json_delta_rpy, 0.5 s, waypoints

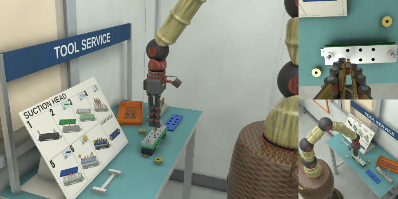R 507 -29 118, -1 0 -100, 12 -99 0, 8. Base. Camera 45 985 605, 41 -85 -34, -90 -44 3

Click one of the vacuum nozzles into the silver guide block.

{"arm": {"position": {"x": 0.0, "y": 0.0, "z": -8.0}, "rotation": {"roll": 0.1, "pitch": 0.0, "yaw": 0.0}, "grip": 0.00}, "base": {"forward": -0.5, "left": 0.5, "turn_left": 0.0}}
